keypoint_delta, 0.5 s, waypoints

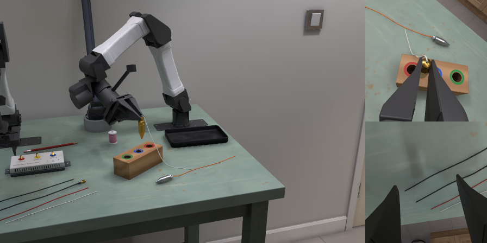R -473 476 1009, 1 100 5, 95 -3 31, 75. L -126 441 1198, 65 56 -52, -60 -3 -80, 12. Camera 590, 0 36 93, 100 0 0

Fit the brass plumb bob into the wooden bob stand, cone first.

L516503497503505507497504499
